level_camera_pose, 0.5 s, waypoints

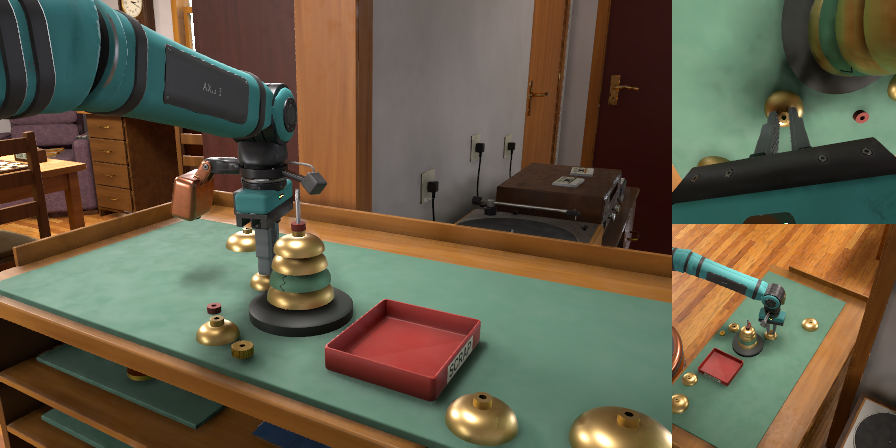R -106 300 806, 0 100 0, -26 0 -97, 15. Camera 341, 0 28 96, 100 1 0
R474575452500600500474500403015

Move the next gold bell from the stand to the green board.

R474575452500600500474500403032
